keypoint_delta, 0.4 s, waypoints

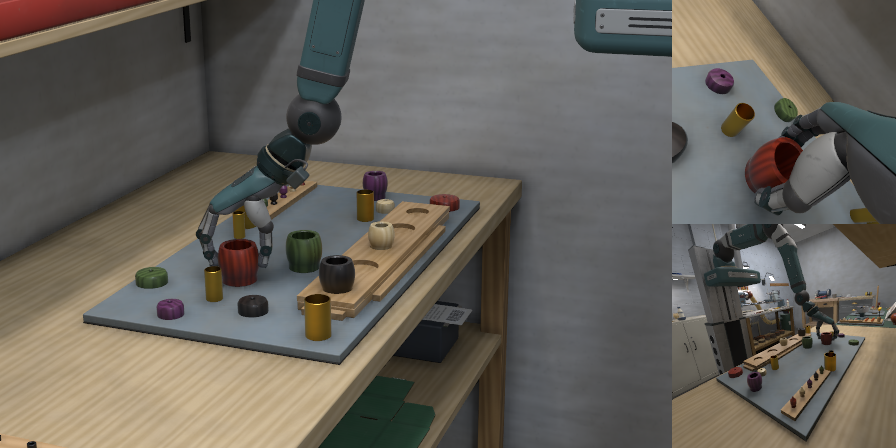R -152 572 1517, 0 100 0, -99 0 15, 54, tips 15 12 124, 24 81 126, 6 81 125. Base. Camera 623, -1 33 95, 100 2 0

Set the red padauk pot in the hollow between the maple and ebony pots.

R529452499485501503514501499t501510499i499494499m500494499 B500500500
